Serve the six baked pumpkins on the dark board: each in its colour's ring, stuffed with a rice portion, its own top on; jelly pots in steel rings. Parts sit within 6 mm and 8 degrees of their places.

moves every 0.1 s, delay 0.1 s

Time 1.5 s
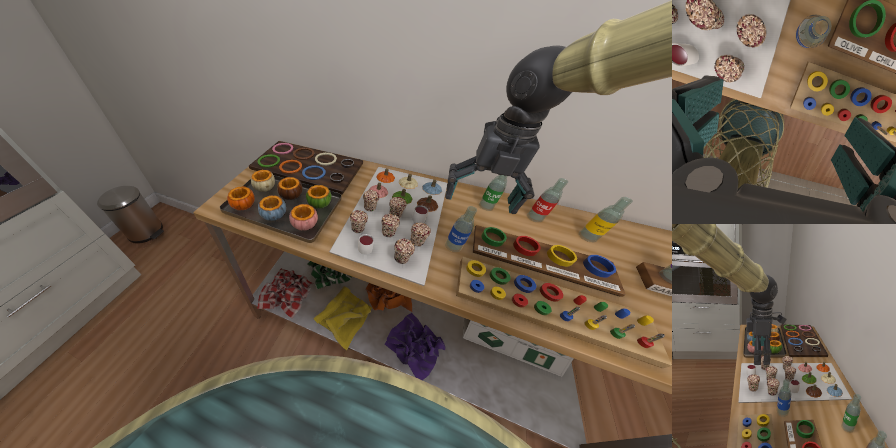C546 R578590353501600500593499463112e618473257 E521546

hold
B500500502
B500500507
B501500515
B501500523
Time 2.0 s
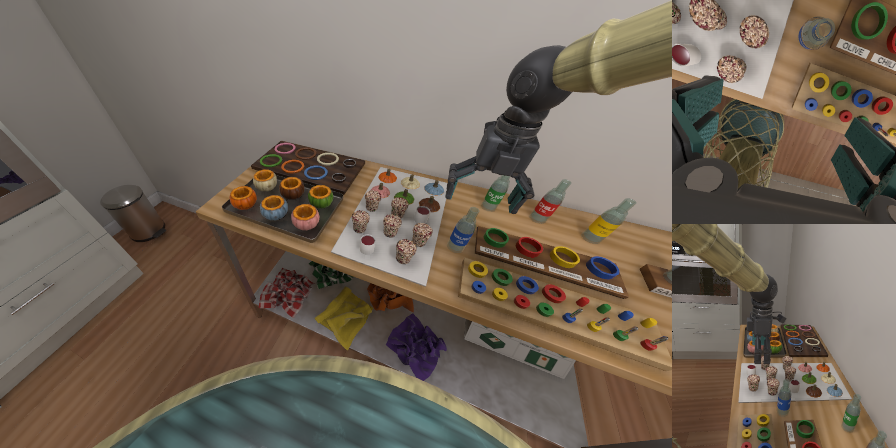C546 R578590353501600500593500463112e618473257 E521546

R499500501 B501500530
R498500501 B501500537
B502500544
B502500551
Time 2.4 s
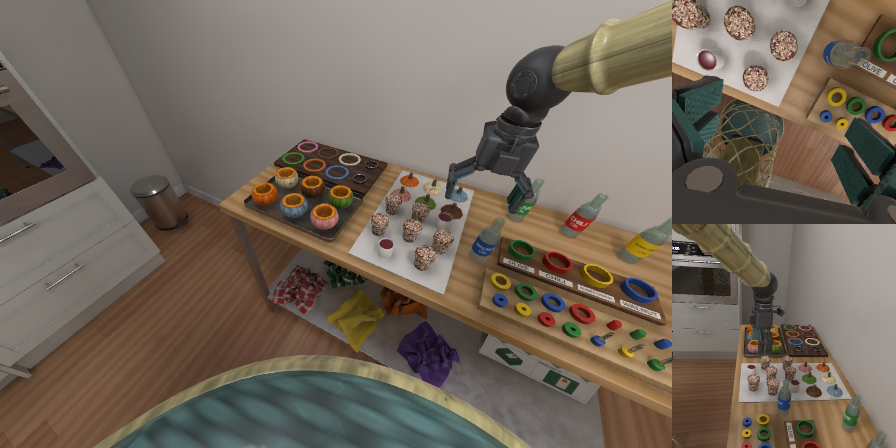C546 R578590353501600500593500463112e618473257 E521546

B502500557
B502500562
B502500566
B503500571
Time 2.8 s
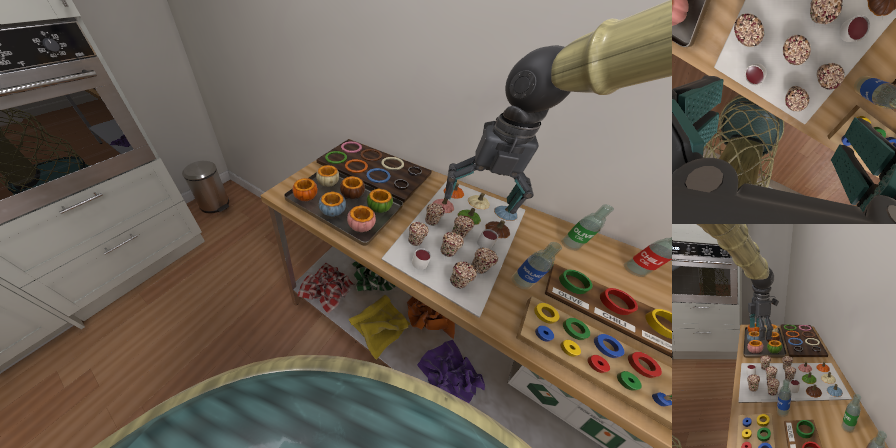C546 R578590353501600500593499463112e618473257 E521546

R499500501 B503500575
B503500578
R498500500 B503500581
B503500582
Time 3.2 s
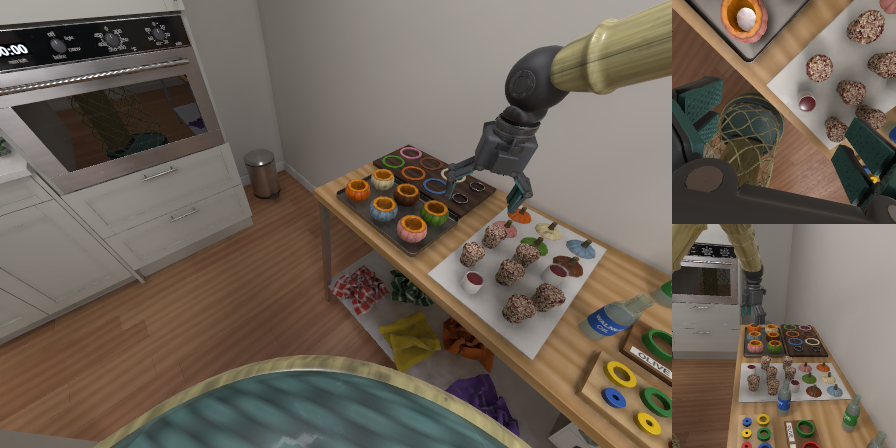C546 R577590353501600500593499463112e618473257 E521546

B503500583
B503500584
B503500584
B504500583
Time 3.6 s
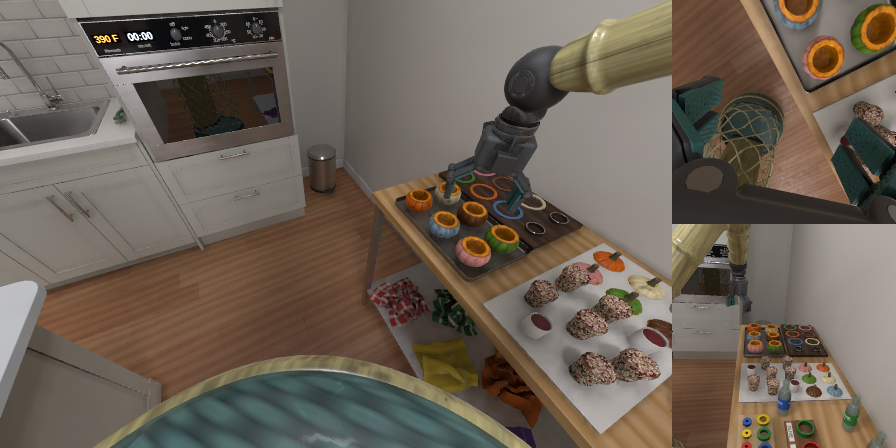C547 R577590353501600500593499463112e618473257 E521546

B504500582
B503500579
B503500576
B503500572
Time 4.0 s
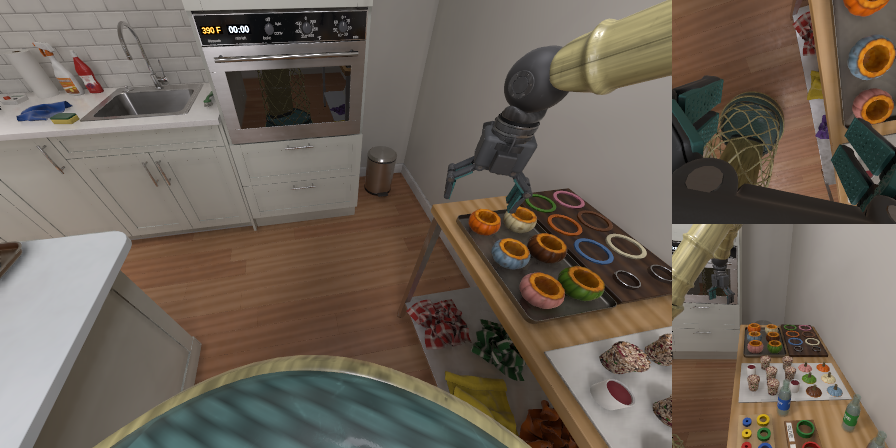C547 R577590353501600500593499463112e618473257 E521546

B502500568
B502500563
R500499499 B502500558
B502500553
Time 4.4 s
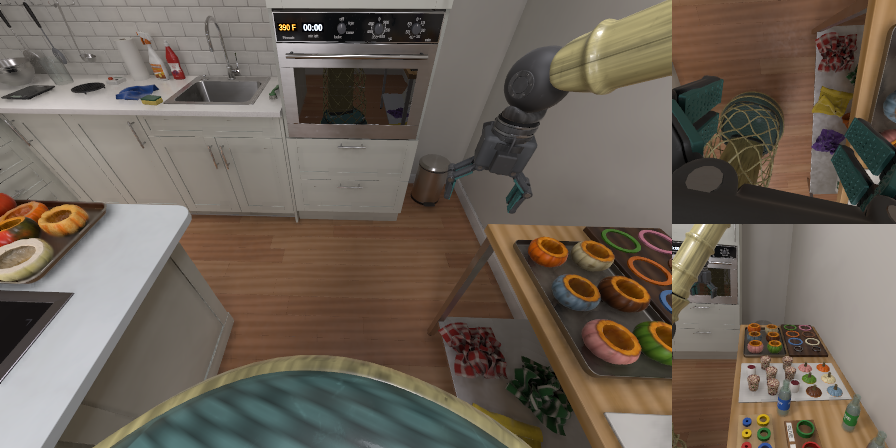C546 R577590353501600500593499463112e618473257 E521546

B502500546
R500500499 B502500539
R501500499 B502500532
B501500525
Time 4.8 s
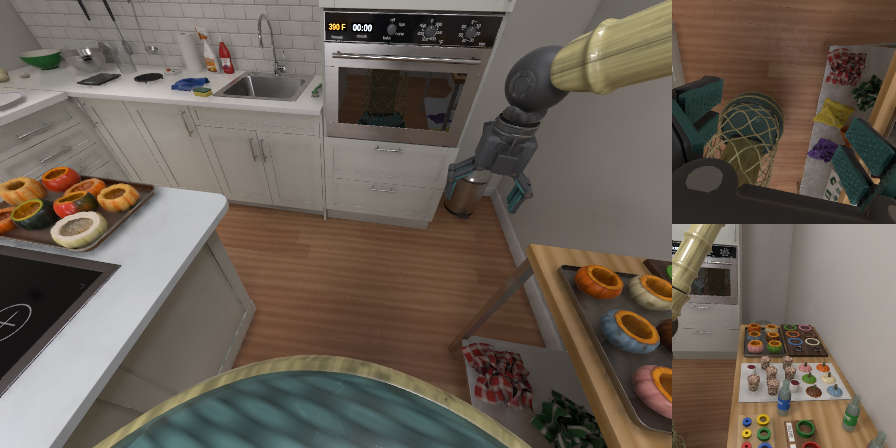C547 R578590353501600500593499463112e618473257 E521546

B501500518
R501499499 B500500510
B501500503
R500500499 B507500500
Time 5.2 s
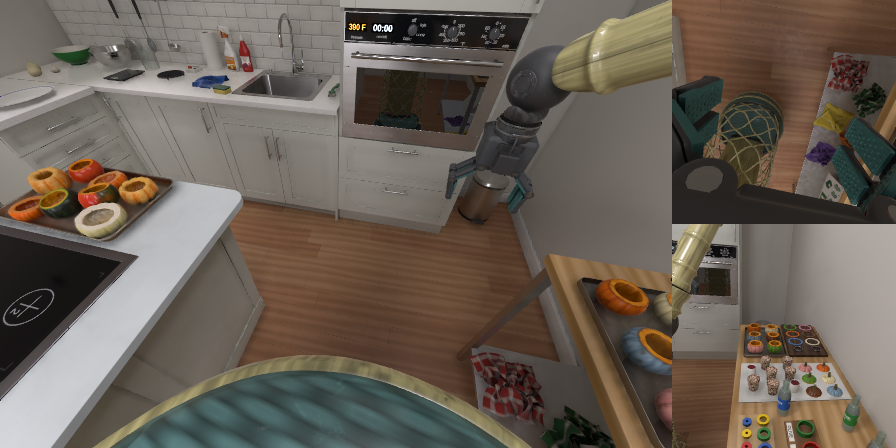C546 R578590353501600500593499463112e618473257 E521546

B516500500
B525500500
B533500501
B542500501
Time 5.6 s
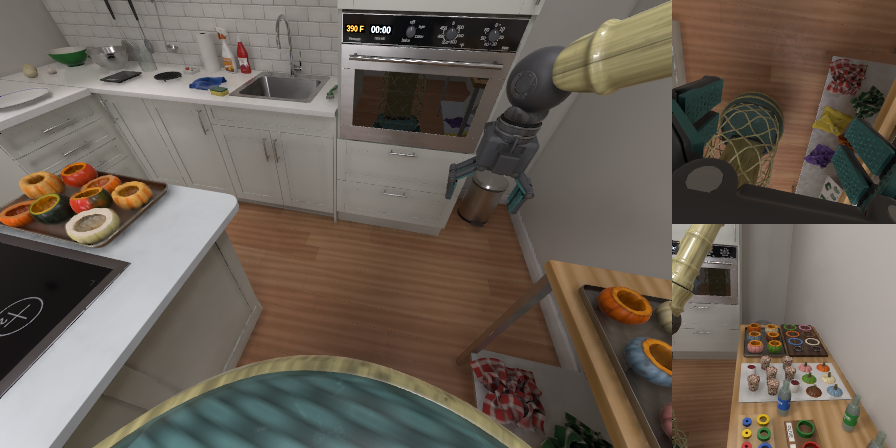C546 R578590353501600500593499463112e618473257 E521546

B549500501
B555500501
B560500501
R500500500 B565500500
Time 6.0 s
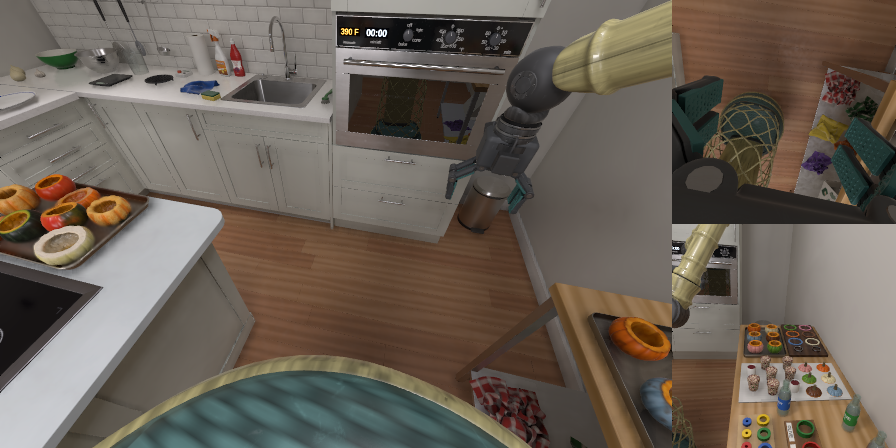C546 R578590353501600500593499463112e618473257 E521546

B567500500
B568500500
B568500501
B567500501
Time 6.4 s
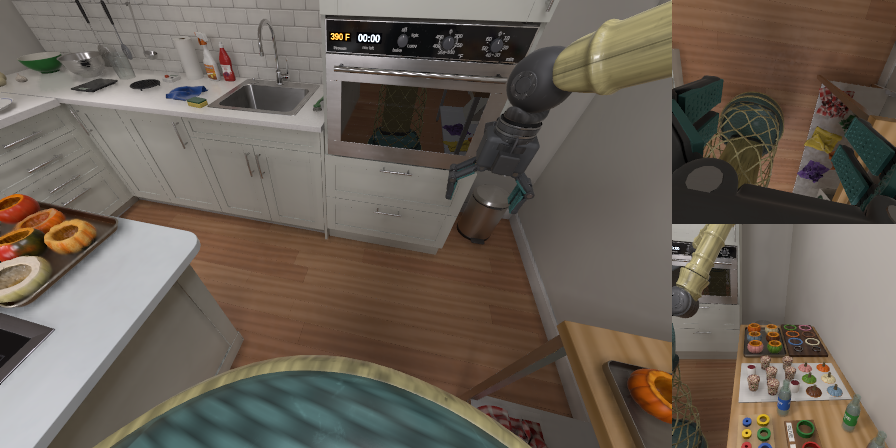C546 R578590353501600500593499463112e618473257 E521546

B564500500
B560500500
B554500500
B548500500
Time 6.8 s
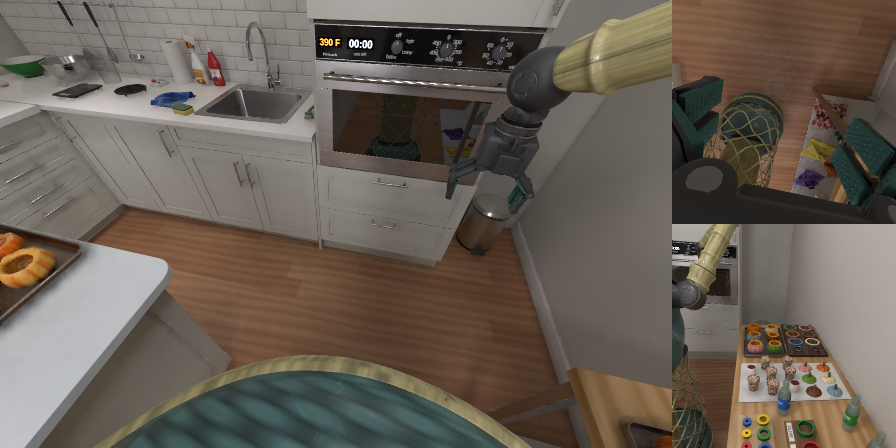C547 R578590353500600500593499463112e618473256 E521546

B541500500
B533500501
B524500501
B514500500
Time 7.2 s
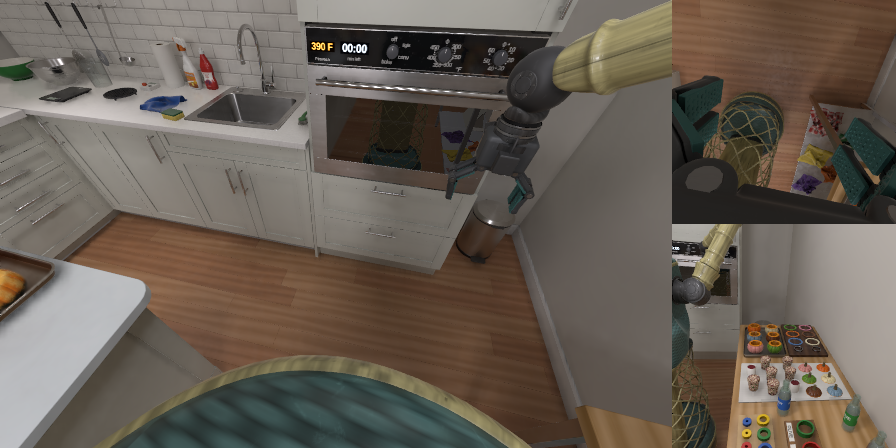C547 R578590353500600500593499463112e618473256 E521546

hold
B501500495
B500500488
B500500480
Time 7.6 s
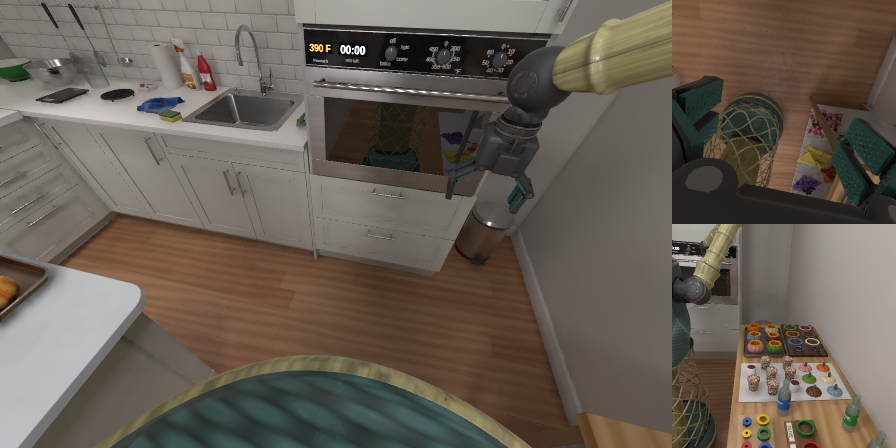C546 R578590353501600500593499463112e618473257 E521546

B501500473
B501500466
R500499499 B501500459
B502500452
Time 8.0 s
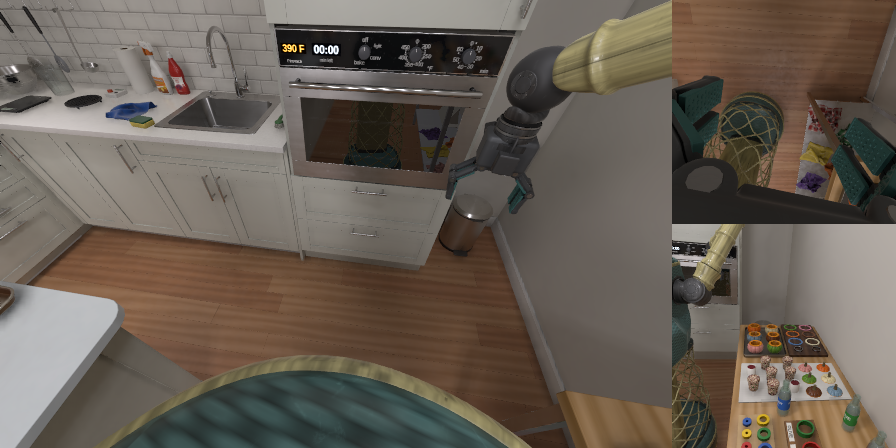C547 R578590353501600500593499463112e618473257 E521546

R501500499 B502500446
B502500441
B502500436
B502500431
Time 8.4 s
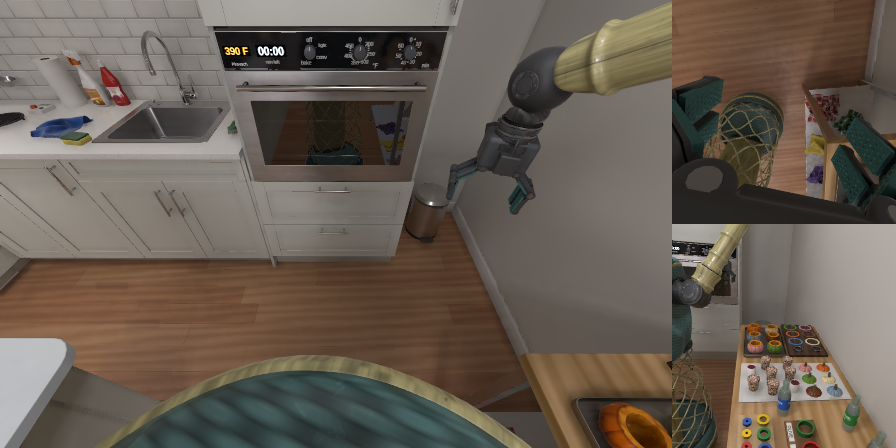C547 R578590353501600500593499463112e618473257 E521546

B503500427
R500499499 B503500424
B503500421
B503500418
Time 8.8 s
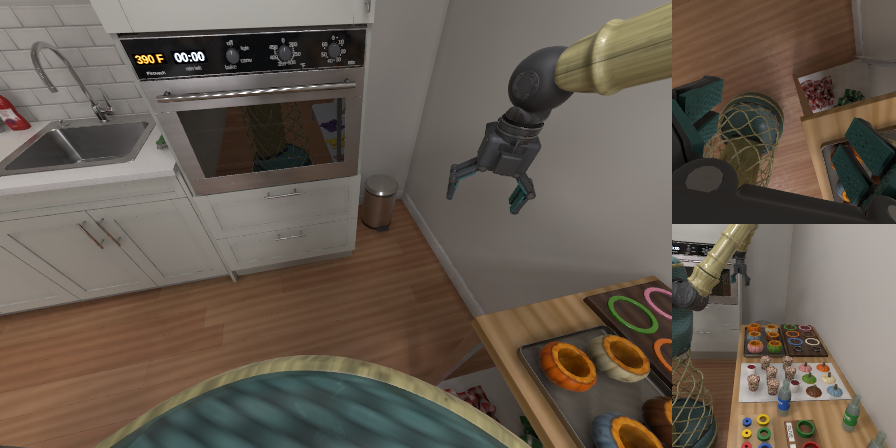C547 R578590353500600500593500463112e618473256 E521546

B503500416
R500500500 B503500416
B503500416
B503500416
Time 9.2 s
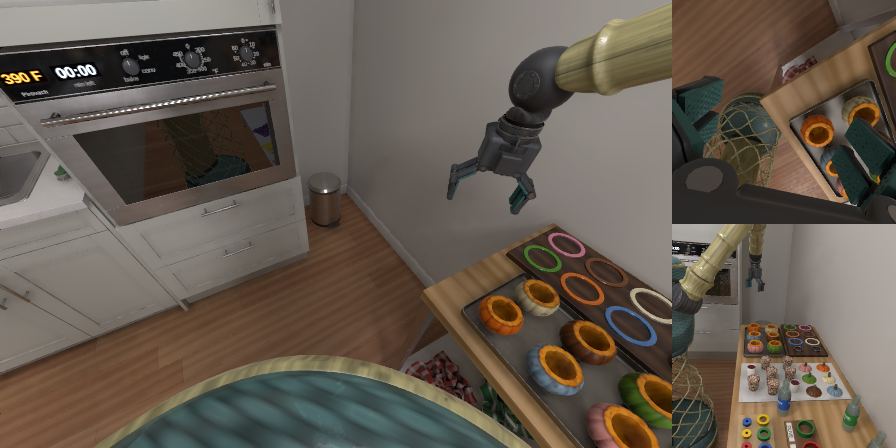C547 R579590353500600500593500463112e619473256 E521546

B503500417
B503500420
B503500423
B503500425
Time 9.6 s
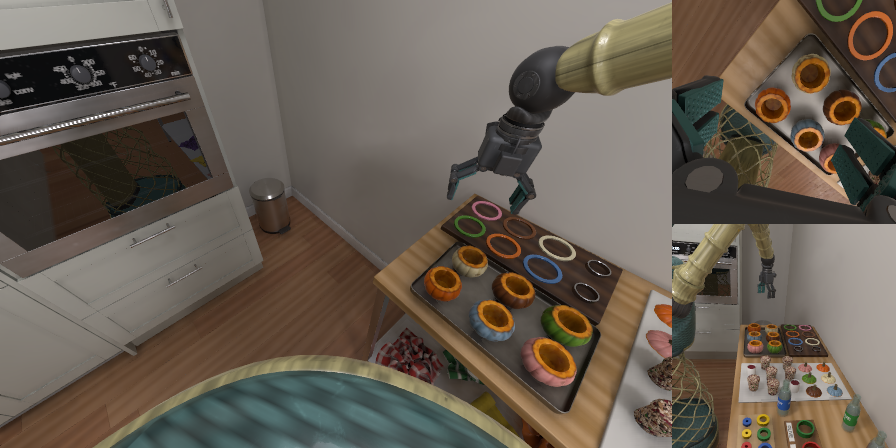C546 R579590353500600500593500463112e619473256 E521546

B503500429
B503500434
B502500439
R498500501 B502500444
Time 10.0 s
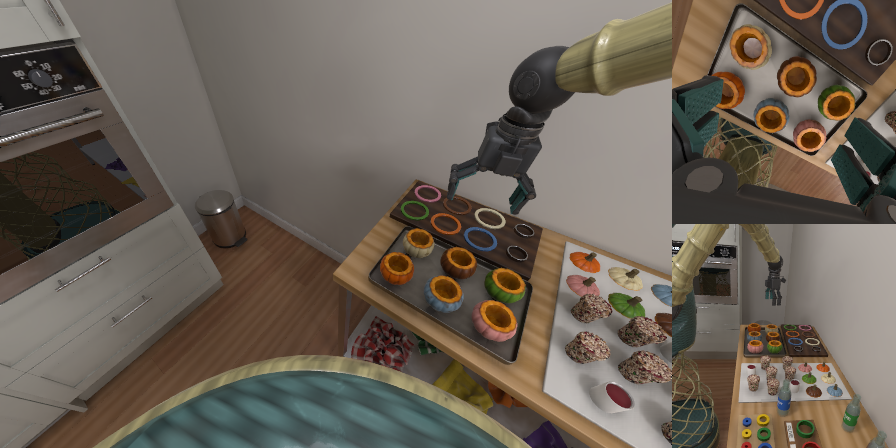C547 R579590353500600500593500463112e618473256 E521546

B502500450
B502500457
B501500464
B501500471
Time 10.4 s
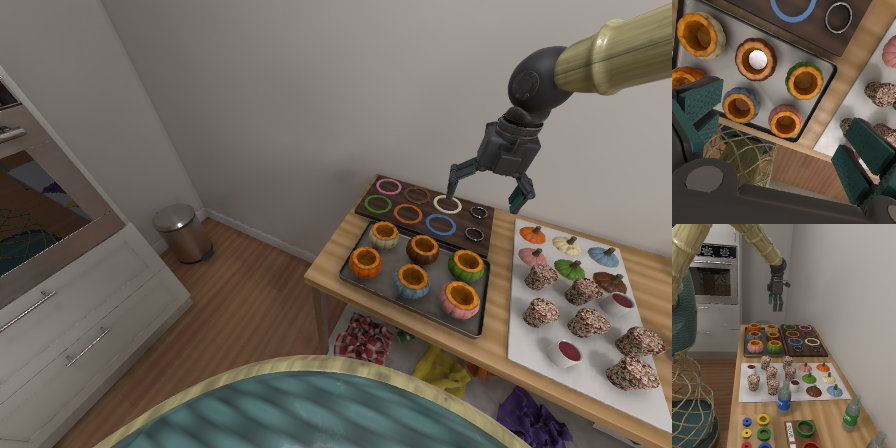C546 R578590353500600500593500463112e618473257 E521546

B501500478
R498500501 B501500485
B500500493
hold
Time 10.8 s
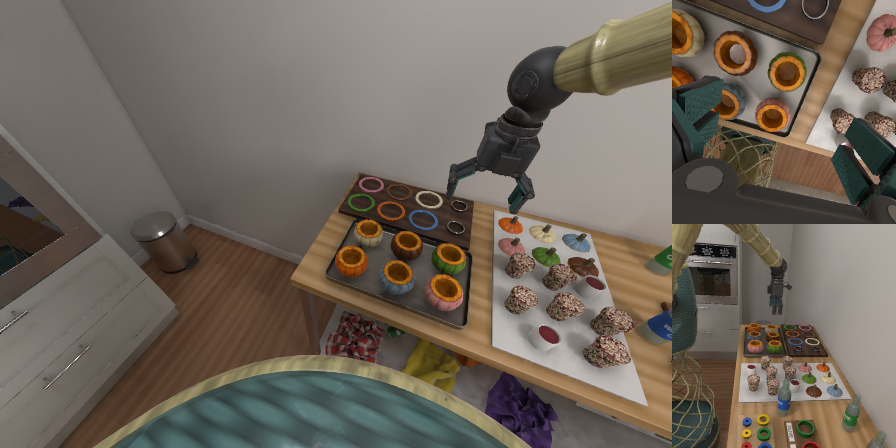C546 R578590353500600500593500463112e618473257 E521546

R499499500
hold
hold
hold
E488500
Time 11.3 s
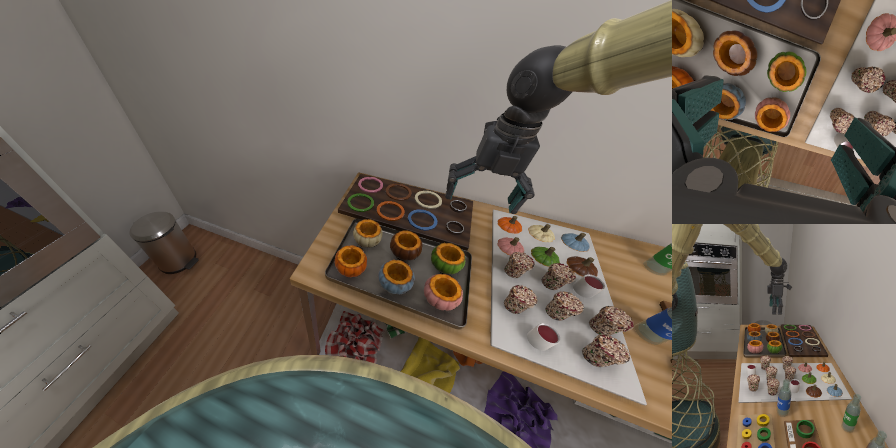C546 R578590353501600500593499463112e618472257 E521546

E462499
E428499
E400498
E387498
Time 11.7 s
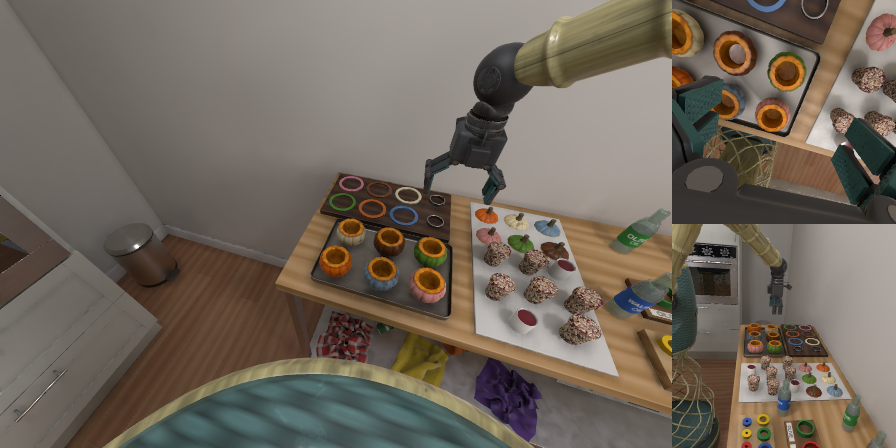C546 R554590365501600500598499480112e611473278 E511546

E393498
E418499
hold
hold
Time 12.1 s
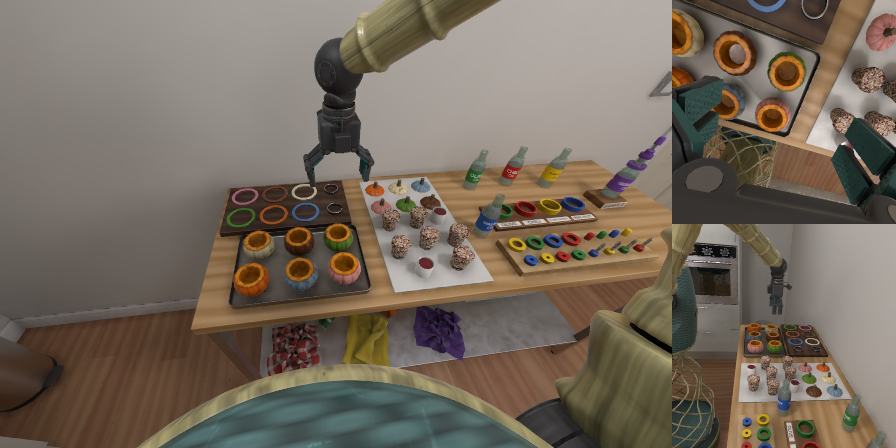C546 R492590375500600500597499523112e580473320 E486545

hold
hold
hold
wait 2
R496502499500504500490
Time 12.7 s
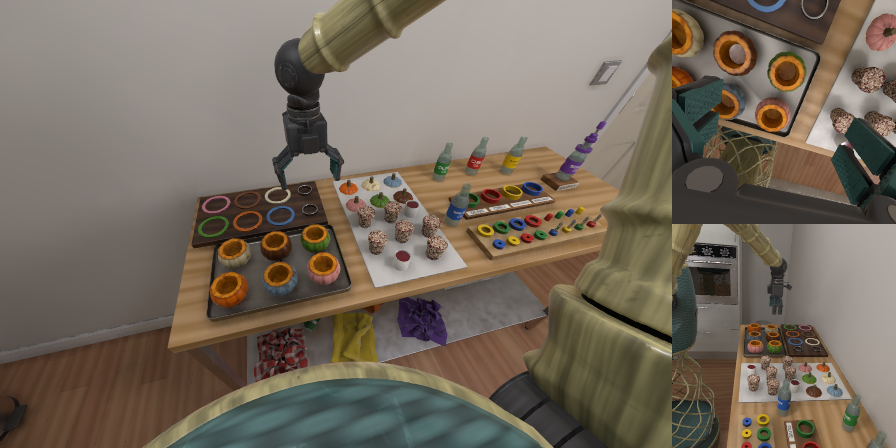C546 R486590375500600500596499527112e576473323 E484545

R492505499500508500500
R485509498500511500500
R480513498500512500500
R475517498500514500500
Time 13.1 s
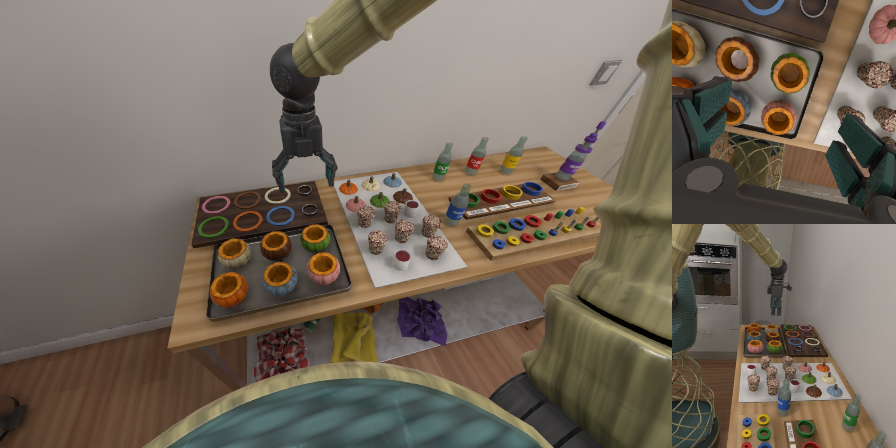C546 R481593374500600500599499515102e567471323 E484545

R472519498500515500500e463500505
R471520497500516500500e462502505
R471522497500516500500e460502504
R473524497500516501500e460503503
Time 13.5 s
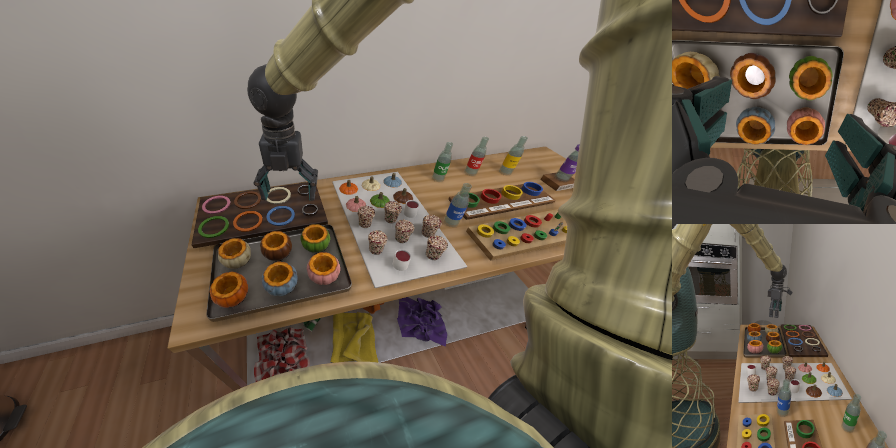C546 R469601373501600500600499492102e549472325 E484545

R476526497500517501500e461505503
R480529498500517500500e463507504
R483531498500515500500
R487532499500514501500
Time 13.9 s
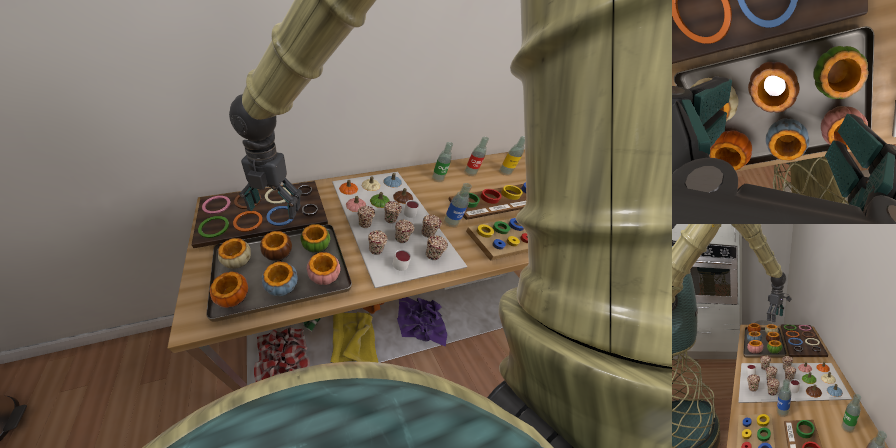C546 R460613373501600500594499467102e533475327 E484545

R491531499501513501500
R495528499501511500500
R497523499500509500500
R498516500500505501500e491507506
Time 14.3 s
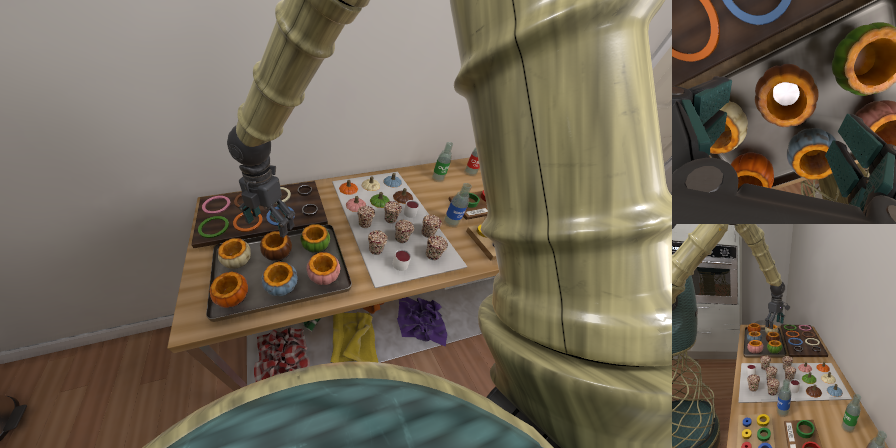C546 R456626372501600500587499450102e521479329 E484545

R500510500e497505505
R501505500e499502502
Re500501500
hold
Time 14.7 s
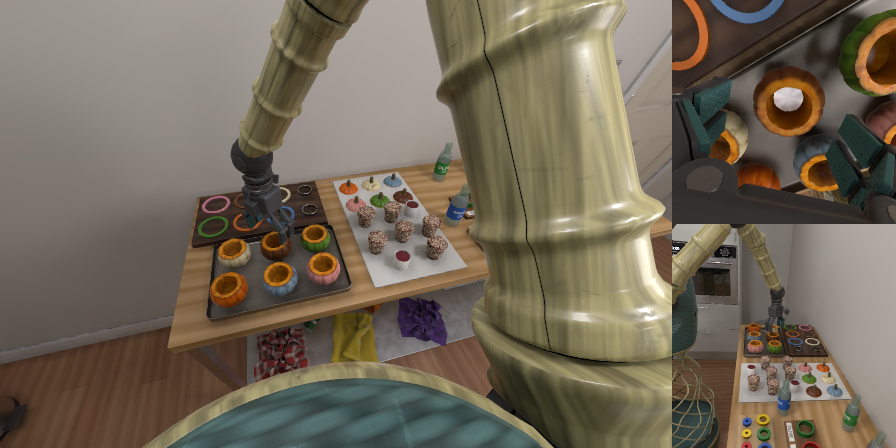C546 R456630372500600500585500448102e520480330 E484545

hold
hold
hold
R500505499
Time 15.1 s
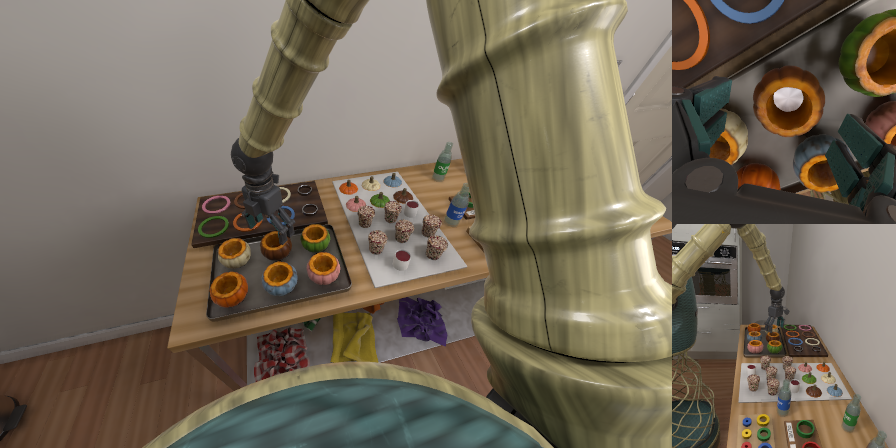C546 R456630372500600500585500448102e520480330 E484545

R501512498
R503521498
R503526498
R502526498e488513510
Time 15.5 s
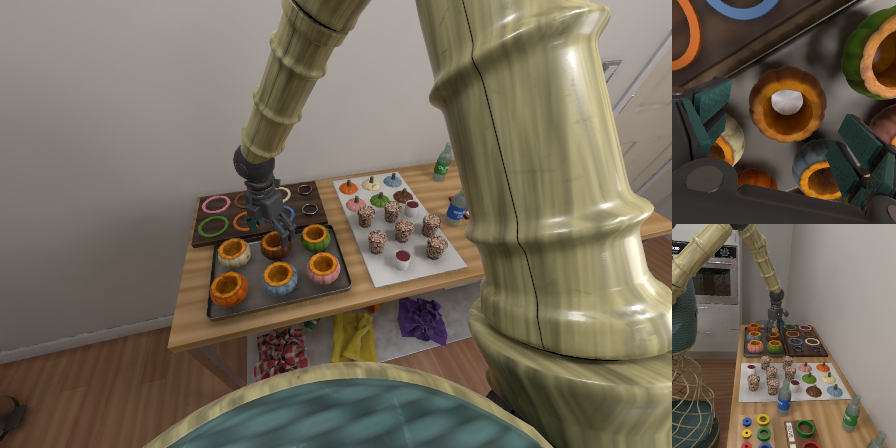C546 R457637372500600500585500448102e516484333 E484545

R501521499e490511509
R501516499e492509506
R500510499e494506503
R500505499e497503501
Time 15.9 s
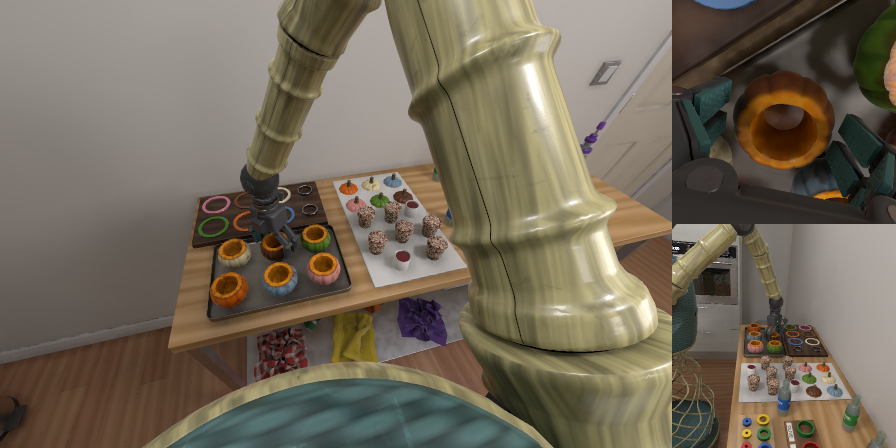C546 R457645371500600500585500448102e513488336 E484545

Re499501500
hold
R500499500500500500480
hold
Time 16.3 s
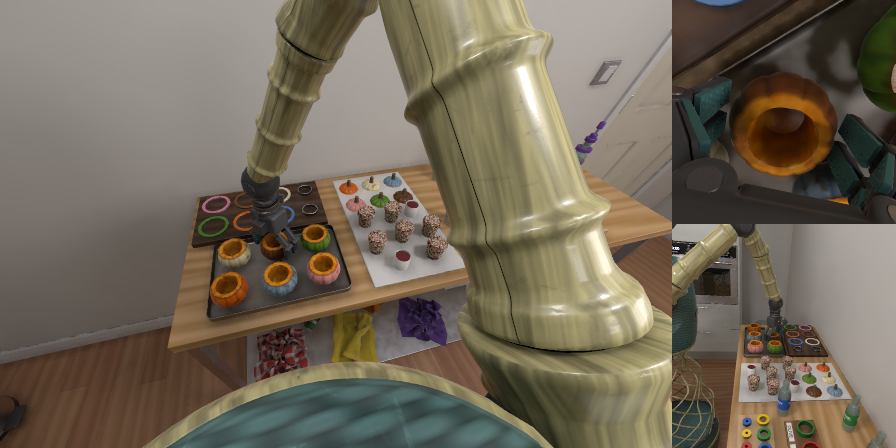C546 R457646371500600500585500448102e513488336 E484545

hold
hold
hold
hold
